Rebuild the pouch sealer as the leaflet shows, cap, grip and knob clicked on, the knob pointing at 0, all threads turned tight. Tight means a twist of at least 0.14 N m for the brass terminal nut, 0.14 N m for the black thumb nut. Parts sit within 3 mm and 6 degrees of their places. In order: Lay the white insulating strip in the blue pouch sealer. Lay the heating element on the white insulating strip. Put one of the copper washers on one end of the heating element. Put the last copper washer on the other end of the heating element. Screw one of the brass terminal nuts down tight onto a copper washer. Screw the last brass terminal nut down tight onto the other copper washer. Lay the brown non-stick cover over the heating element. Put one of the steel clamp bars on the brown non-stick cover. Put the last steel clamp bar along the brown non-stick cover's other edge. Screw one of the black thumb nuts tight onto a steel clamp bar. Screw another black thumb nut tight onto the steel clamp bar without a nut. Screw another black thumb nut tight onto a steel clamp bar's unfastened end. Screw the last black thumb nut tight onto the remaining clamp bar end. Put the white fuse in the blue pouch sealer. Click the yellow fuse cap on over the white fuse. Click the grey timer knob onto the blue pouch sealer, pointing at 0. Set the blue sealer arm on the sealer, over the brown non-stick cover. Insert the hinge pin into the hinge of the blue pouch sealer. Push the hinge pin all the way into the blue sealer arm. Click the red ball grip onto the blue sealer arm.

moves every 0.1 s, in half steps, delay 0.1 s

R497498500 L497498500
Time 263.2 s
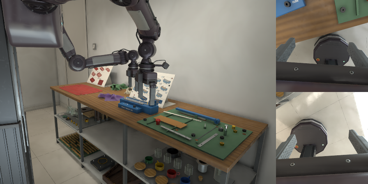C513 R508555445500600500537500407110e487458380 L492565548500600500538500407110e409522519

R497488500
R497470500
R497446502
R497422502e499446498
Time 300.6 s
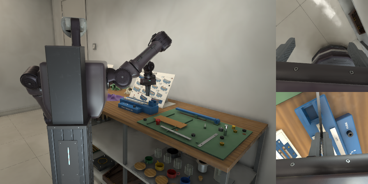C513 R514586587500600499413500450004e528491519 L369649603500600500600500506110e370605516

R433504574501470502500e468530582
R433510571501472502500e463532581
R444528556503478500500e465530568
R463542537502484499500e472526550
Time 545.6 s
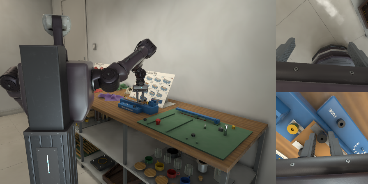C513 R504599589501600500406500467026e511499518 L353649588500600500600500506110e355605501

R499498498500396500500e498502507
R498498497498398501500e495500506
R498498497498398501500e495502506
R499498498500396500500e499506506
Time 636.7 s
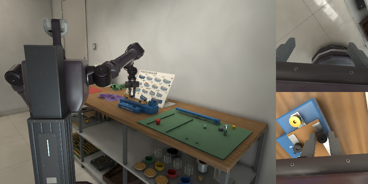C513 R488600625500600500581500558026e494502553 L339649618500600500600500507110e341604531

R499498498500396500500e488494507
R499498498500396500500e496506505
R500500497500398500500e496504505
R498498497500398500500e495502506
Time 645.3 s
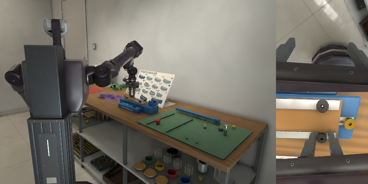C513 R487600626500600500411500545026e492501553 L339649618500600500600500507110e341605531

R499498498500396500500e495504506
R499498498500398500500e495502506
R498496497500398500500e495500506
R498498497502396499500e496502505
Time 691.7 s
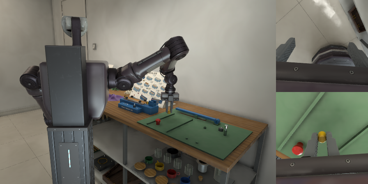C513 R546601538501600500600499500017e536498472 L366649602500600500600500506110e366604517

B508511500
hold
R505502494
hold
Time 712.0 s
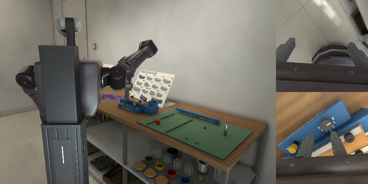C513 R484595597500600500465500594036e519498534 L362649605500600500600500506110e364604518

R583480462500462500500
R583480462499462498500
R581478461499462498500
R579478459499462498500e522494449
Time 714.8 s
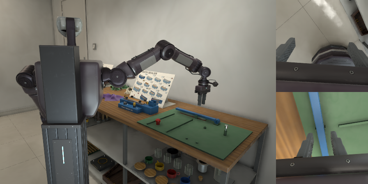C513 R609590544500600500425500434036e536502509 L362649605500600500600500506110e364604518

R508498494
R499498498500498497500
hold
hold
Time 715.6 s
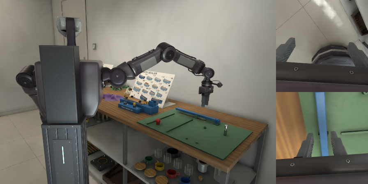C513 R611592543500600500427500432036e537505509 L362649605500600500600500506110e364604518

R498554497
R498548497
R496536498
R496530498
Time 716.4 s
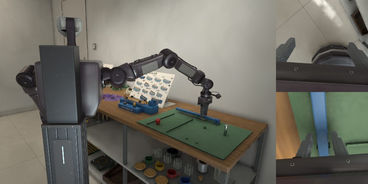C513 R611609542500600500427500432039e540513510 L362649605500600500600500506110e364604518

hold
hold
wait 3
R496496498
hold
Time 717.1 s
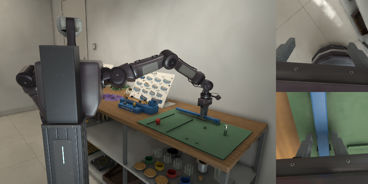C513 R611610543500600500427500432039e540513510 L362649605500600500600500506110e364604518

hold
R496498498
hold
R496498498500500500462
R498496497
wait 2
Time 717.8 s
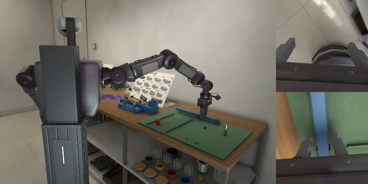C513 R611610543500600500427500432035e540513510 L362649605500600500600500506110e364604518

hold
hold
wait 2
R498482497
R498466497
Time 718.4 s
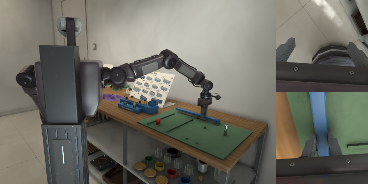C513 R611609542501600499427500432024e540512510 L363649605500600500600500506110e363604518

R497450500
R493442500501500502500
R483442510
R468446524
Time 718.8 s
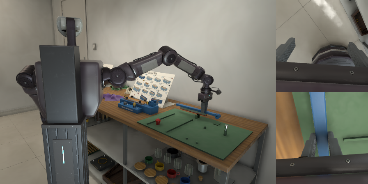C513 R610599543500600499427500432024e537506510 L362649605500600500600500506110e364604518

R447460543
R431474558501498502500e482472506
R421480565e483476507
R421480565
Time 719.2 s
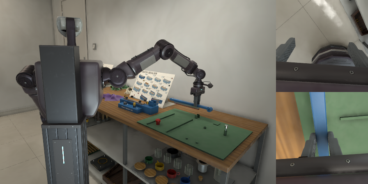C513 R596593555500600499427500431024e533498510 L362649605500600500600500506110e363604518

R421480565
R421480565503498500500
R421482565
R421482565501498502500
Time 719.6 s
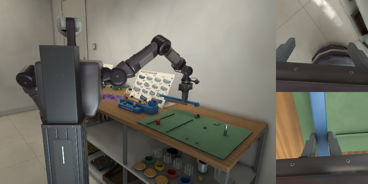C513 R579590570501600500428500431024e528493513 L362649605500600500600500506110e364604518

R424482565
R422480567501498502500
R421480565
R423480564
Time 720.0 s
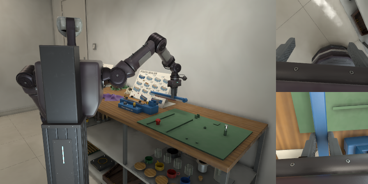C513 R563587584501600499429500430024e523490519 L362649605500600500600500506110e364604518

R423480564502498503500e484508536
R424482563e492518536
R432484557503498500500e492518536
R443484547e489514535
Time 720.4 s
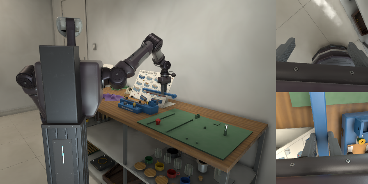C513 R546584598501600499429500429024e519492526 L362649605500600500600500506110e364605518

R456486535501498502500e491514531
R469490522
R484494509
hold
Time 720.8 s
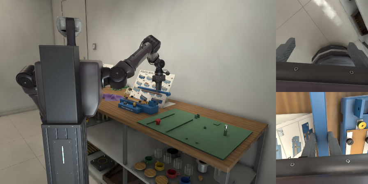C513 R540582604500600499430500429024e518493531 L362649605500600500600500506110e364604518

hold
hold
B499504500
B495515500
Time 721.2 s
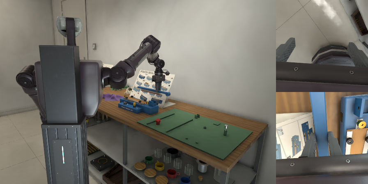C513 R539583604500600499430499429024e517493530 L362649605499600500600501506110e363604518

R495492496503500500500 B490530501
B487543501
B485550501
R494494499 B485549501
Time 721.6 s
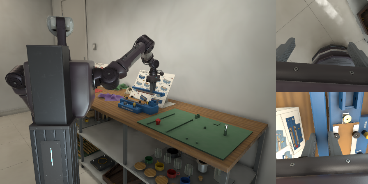C513 R522581597500600500430500428024e501493523 L345649598500600500600500506110e347604511

B487541501
B491528500
B496512500
hold
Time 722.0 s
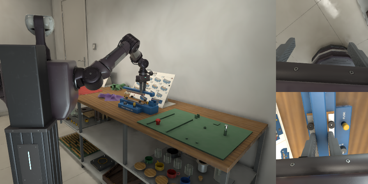C513 R508581593501600500430500428024e488494519 L331649593500600500600500506110e334604507

hold
hold
hold
hold
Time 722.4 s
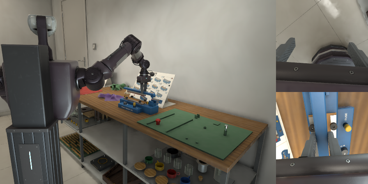C513 R510582593500600500430500428024e489493519 L333649594500600500600500506110e334604507

hold
hold
hold
hold
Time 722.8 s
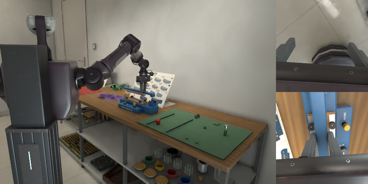C513 R510582593500600500430500428024e488493519 L332649594500600500600500506110e334604507

R498506497
R499516496
R499520496
R500516497
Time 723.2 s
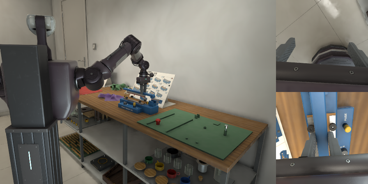C513 R510586593500600500430500428024e489495520 L332649594500600500600500506110e334604507

hold
R498498497
hold
hold
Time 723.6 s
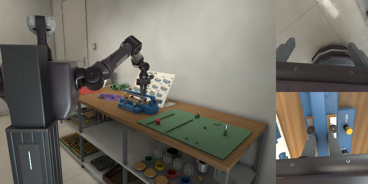C513 R510587593500600500430500428024e490495520 L332649594500600500600500506110e334604507

R499502498
R499508498
R498510497500502500500
R496510498
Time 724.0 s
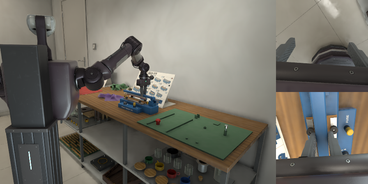C513 R510590593500600499430500429024e490496520 L332649594500600500600500506110e334604507

R496514498
R498518497
R498518497
R498516497
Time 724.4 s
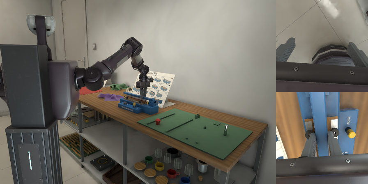C513 R510595593500600499430500429024e491498521 L332649594500600500600500506110e334604507

R498508497
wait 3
R496498498500500500510
R496498498500500500508
hold
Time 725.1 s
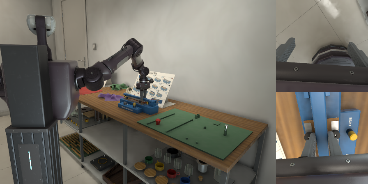C513 R510596593500600500430500429024e491499521 L332649594500600500600500506110e334604507

hold
hold
hold
R500494497
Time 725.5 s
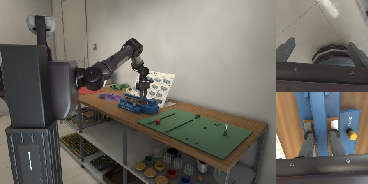C513 R510596593500600500430500429032e491499521 L332649594500600500600500506110e334604507

R500480497
R499460496
R506442488500506497500
R516436478501512494500
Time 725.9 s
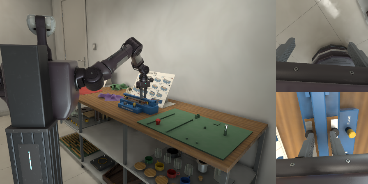C513 R510590593500600500429500429032e490495519 L332649594500600500600500506110e334604507

R532454462502522489500
R546480447502530486500
R552498442502534486500
R552504442504534485500e529508462
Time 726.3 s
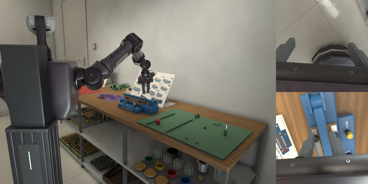C513 R519582584508600501418507443032e494492510 L332649594500600500600500506110e334604507

R550506443503534483500e531512460
R549506442505534484500e526510461
R549506442507534485500e524510458
R549506442508532484500
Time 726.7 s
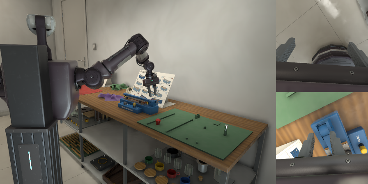C513 R530584572520598501408519467032e501495500 L332649594500600500600500506110e334604507

R552506442508532484500
R552506442508534484500
R549506442510532483500
R549504442513532483500
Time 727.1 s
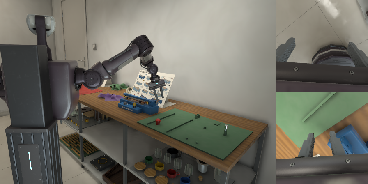C513 R542586560532595501405531493032e505497489 L332649594500600500600500506110e334604507

R549504442514532485500
R550504443513532483500
R550506443513530483500
R550504443514530485500
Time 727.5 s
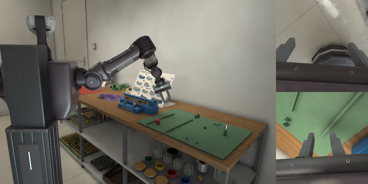C513 R554588548543590501411542519032e506498479 L332649594500600500600500506110e334604507

R551504441517530485500
R551504441518530484500
R549504442518530484500
R548504443518528484500
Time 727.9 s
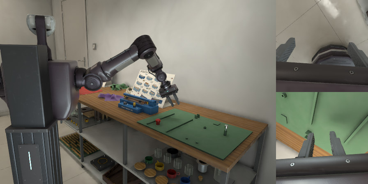C513 R566589536553585502423547544032e505497471 L332649594500600500600500506110e334604507

R550504443520528483500
R550504443521528485500
R549504442521526485500
R549504442521526485500
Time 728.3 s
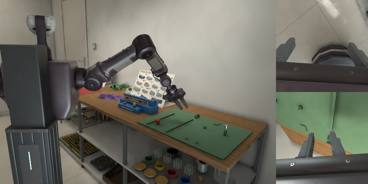C513 R577591524562578502441546566032e504497465 L332649594500600500600500506110e334604507

R548504443523526484500
R550504443524524485500
R550504443524522485500
R549502442525524484500
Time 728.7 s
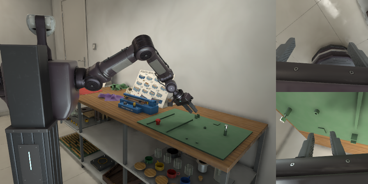C513 R590593511572569502462537585032e504499460 L332649594500600500600500506110e334604507

R548504443525524484500
R549502442525522484500
R548504443528520484500
R548504443528520484500
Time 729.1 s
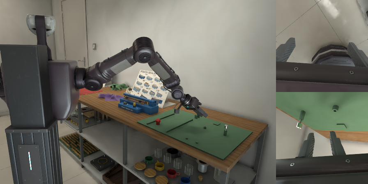C513 R600594500579561502479524595032e504502456 L332649594500600500600500506110e334604507

R546504447527518486500
R542502452525516487500
R534502458522512489500e507524485
R525500467516510491500
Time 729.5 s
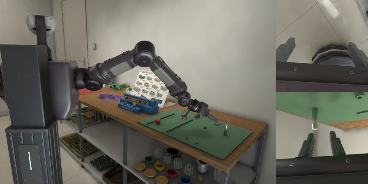C513 R611595489585553503494506600032e506507453 L332649594500600500600500506110e334604507

R513498481508506494500
R502498493503502498500
hold
hold
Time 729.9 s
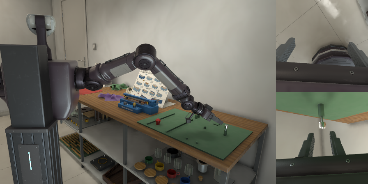C513 R613595486587550502497500600032e506508452 L332649594500600500600500506110e334604507

R510504500500500500504
R523512501
R528518502
R529516499
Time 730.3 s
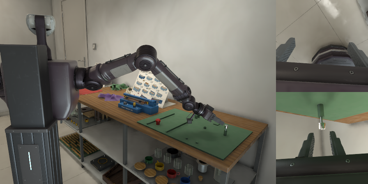C513 R617597487587550502497500600036e508511455 L332649594500600500600500506110e334604507

R525512497
R520510497
R517510500
R514508499
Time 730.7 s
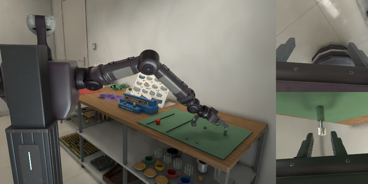C513 R623601486587550502497500600036e511515459 L332649594500600500600500506110e334604507

R509502499
hold
hold
hold
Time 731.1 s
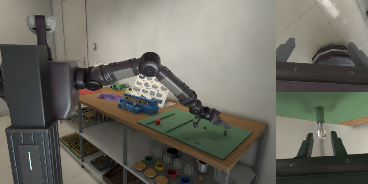C513 R625602487587550502497500600036e512516460 L332649594500600500600500506110e334604507

R499498498500500500464
hold
hold
hold
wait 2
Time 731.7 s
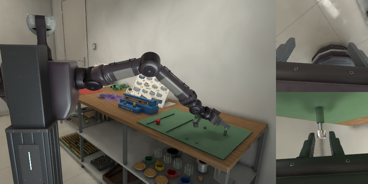C513 R625602487587550502497500600018e512517460 L332649594500600500600500506110e334604507

hold
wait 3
R498490497
R498478497
R498470497
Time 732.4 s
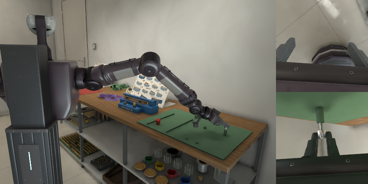C513 R625600487587550502497500600017e511515459 L332649594500600500600500506110e334604507

R499464498
R499462498
R496460501
R482458506508502501500
